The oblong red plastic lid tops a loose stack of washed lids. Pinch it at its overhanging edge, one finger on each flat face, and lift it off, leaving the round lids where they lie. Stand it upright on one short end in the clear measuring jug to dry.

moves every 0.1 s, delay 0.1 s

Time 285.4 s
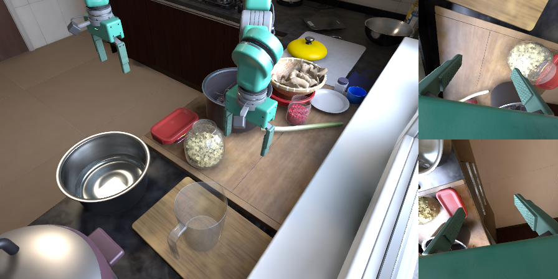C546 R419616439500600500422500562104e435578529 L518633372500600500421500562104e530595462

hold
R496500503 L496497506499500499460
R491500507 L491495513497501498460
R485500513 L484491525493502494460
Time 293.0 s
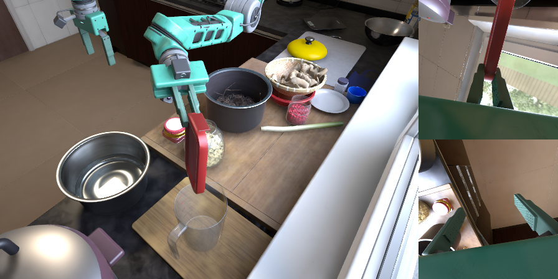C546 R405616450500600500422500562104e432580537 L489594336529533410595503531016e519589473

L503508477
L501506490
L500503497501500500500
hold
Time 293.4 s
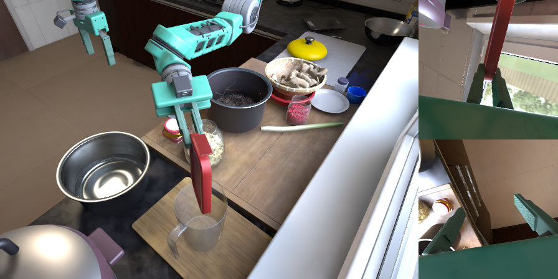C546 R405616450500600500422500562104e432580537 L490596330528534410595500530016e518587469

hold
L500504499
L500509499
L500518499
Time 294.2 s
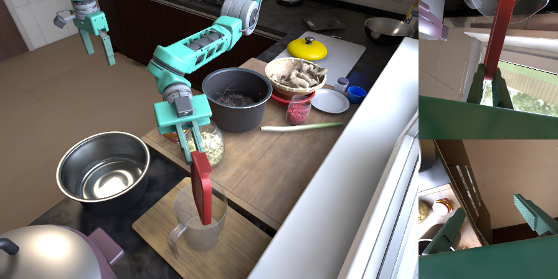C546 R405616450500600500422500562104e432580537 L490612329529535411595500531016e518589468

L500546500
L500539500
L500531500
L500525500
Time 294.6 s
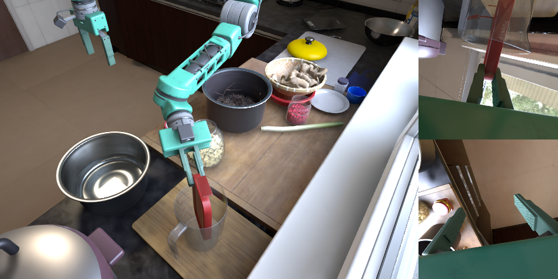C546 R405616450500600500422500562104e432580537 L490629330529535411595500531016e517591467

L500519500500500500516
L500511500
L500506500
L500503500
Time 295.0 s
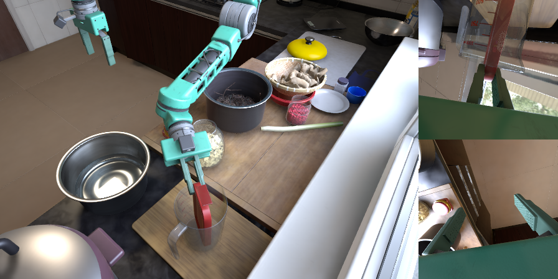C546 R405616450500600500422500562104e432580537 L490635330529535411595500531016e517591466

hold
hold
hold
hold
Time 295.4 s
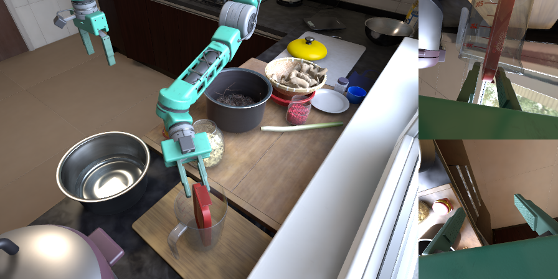C546 R405616450500600500422500562104e432580537 L490635330529535411595500531032e517591466

hold
L499496504500500500540
L497492510500500500540
L495485518500500500540
L493477523500500500540
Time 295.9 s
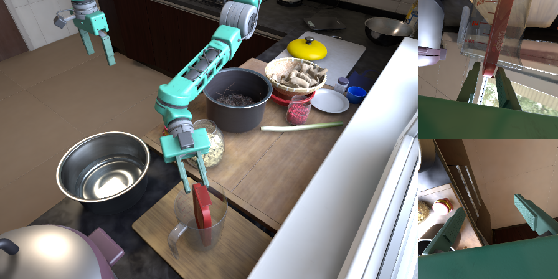C546 R405616450500600500422500562104e432580537 L489632334529535411595500531033e518592470

L492472526500500500540
L492469526500500500540
L492469525500500500540
L493471522500500500540
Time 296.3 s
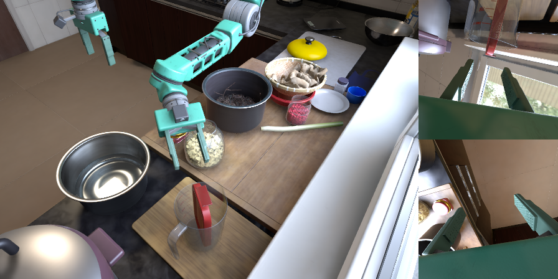C546 R405616450500600500422500562104e432580537 L485619345529535411595500531067e521593479

L494478517500500500537
L497485511
L499493505
hold
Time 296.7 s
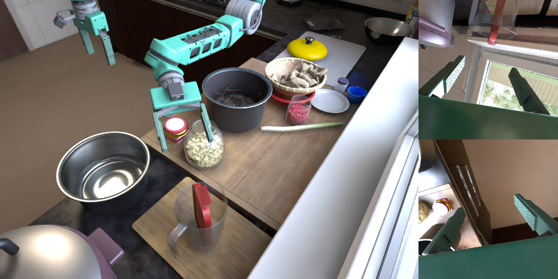C546 R405616450500600500422500562104e432580537 L483612350528535411595500530098e522593482

hold
hold
hold
hold
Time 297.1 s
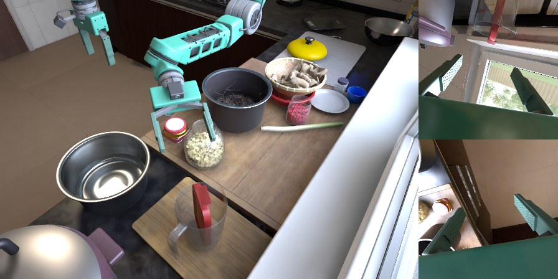C546 R405616450500600500422500562104e432580537 L483612350529535411595500531104e522593482

hold
hold
hold
hold
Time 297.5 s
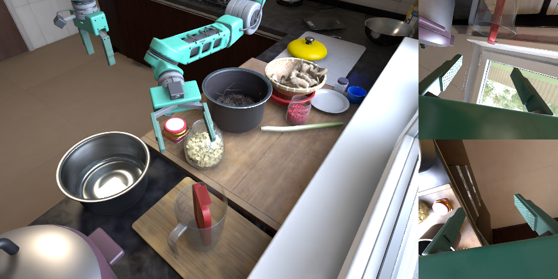C546 R405616450500600500422500562104e432580537 L483612350529535411595500531104e522593482

done
